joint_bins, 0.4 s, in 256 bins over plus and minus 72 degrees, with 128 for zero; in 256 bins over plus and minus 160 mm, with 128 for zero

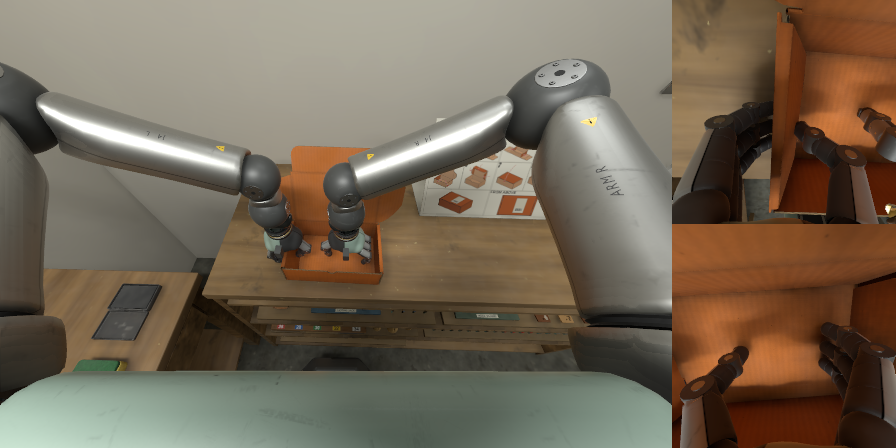R joints 104 10 -117 111 -66 -5 -78, 455 -31 22, 16 -5 -99, -5 -100 4, 83, tips 0 -51 145, 23 50 147, 0 50 147, -23 49 146. L joints 108 29 -122 123 -62 -7 -94, 447 127 35, 14 -1 -99, -6 -100 0, 18, tips 0 19 142, 23 -16 145, 0 -16 145, -23 -16 146. Torso joints 737. Base. Head 0 53. Camera 126 0 596, 60 0 -80, 0 -100 0

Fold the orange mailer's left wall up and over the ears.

128 128 128 128 128 128 128 166 128 128 128 128 128 128 128 128 128 128 129 129 128 128 128 128 128 127 128 6 128 128 128 128 128 128 128 128 128 128 128 128 128 128 128 128 128 128
